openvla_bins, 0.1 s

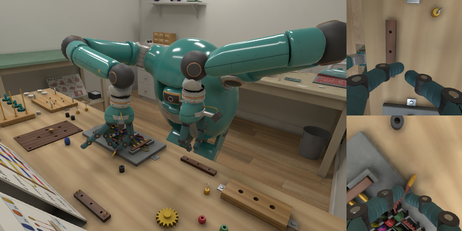R -183 101 714, -15 91 38, -94 -1 -35, 48, tips 0 -9 145, 12 104 128, -12 8 147. L 52 87 634, -1 88 47, -61 37 -70, 48, tips 0 9 145, 12 -9 146, -12 -103 128. Base. Camera 434, 4 -91 -42

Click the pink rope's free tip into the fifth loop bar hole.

128 130 129 128 126 127 97 128 128 128 128 128 128 128 128 128 128 128 128 128 128 128 98 128 128 128 128 128 128 128 128 128 128 128 128
